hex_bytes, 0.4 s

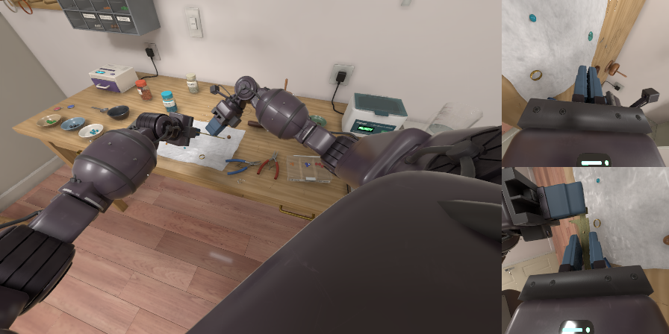R -129 398 518, -70 66 -29, 29 63 72, 15. L -200 411 528, 29 64 71, 23 -77 59, 2. Camera 502, 0 75 66, 100 0 0

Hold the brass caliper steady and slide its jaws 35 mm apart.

7FE8067FB80D802815E828C07FE7FF800800800FFF
